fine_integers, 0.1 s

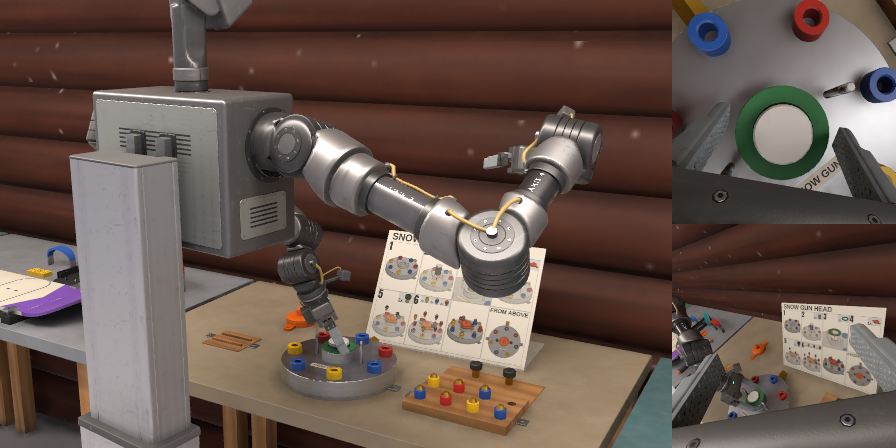R 434 -473 535, 60 76 -23, 76 -64 -14, 110. L 420 -51 85, 33 -29 -90, -66 -75 0, 90. Base. Camera -961 -1136 788, 76 60 -23, 62 -79 -1
43368,-47258,53498,-19285,-7658,-14141,11000,42032,-5128,8529,27294,-10316,6335,8994,0,0,0

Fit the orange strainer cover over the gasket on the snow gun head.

43358,-47261,53497,-19287,-7657,-14139,11000,42232,-4809,10879,27411,-10086,6368,8994,0,0,4
